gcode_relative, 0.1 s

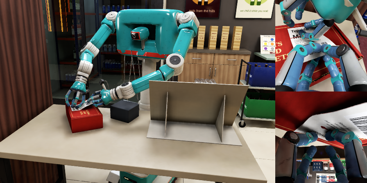R 632 -94 91, 57 9 -82, 46 79 40, 25, tips 0 -17 122, 18 0 122, 0 21 123, -21 0 123. L 554 -47 99, 41 -85 -34, -39 -49 78, 1, tips 0 8 122, 9 0 123, 0 -7 124, -8 0 124. Base. Camera 1400 772 535, -81 -50 -31, -53 85 1

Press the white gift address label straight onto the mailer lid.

T1 G91 G1 X0.0 Y0.0 Z0.0 A0.0 B0.0 C0.0 S36.5
T1 M100 (thumb) 0.0 -1.1 1.0
T2 G91 G1 X0.0 Y0.0 Z0.0 A0.0 B0.0 C0.0 S7.3
T2 M100 (thumb) 0.0 0.9 0.2
T2 M100 (index) 1.8 0.0 0.2
T2 M100 (middle) 0.0 -1.6 0.3
T2 M100 (ring) -1.9 0.0 -0.4
